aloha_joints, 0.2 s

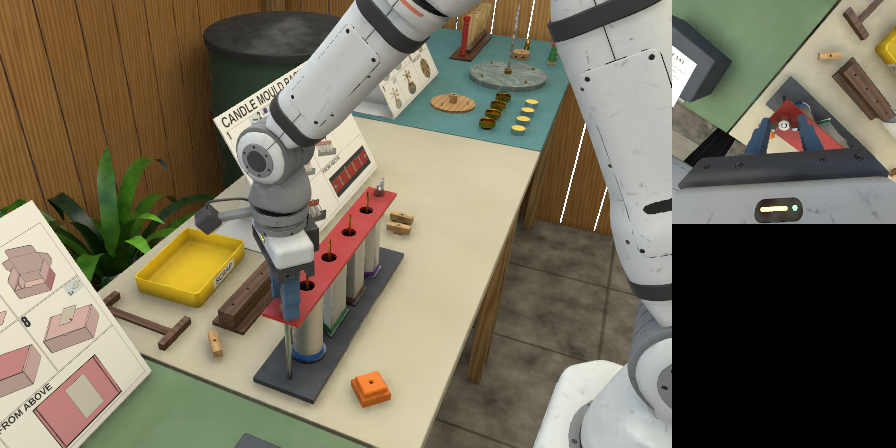R joints -2 23 117 0 40 -51, 516 17 163, -1 0 -100, 80 -60 0, 39. Torso joints 545. Base. Camera 150 509 686, 42 -72 -55, -86 -51 1
[-0.037, 0.408, 2.044, -0.003, 0.698, -0.886, 0.35, 0.545, 0.000, 0.000, 0.000]

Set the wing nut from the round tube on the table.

[-0.037, 0.383, 2.035, -0.003, 0.732, -0.887, 0.26, 0.545, 0.000, 0.000, 0.000]
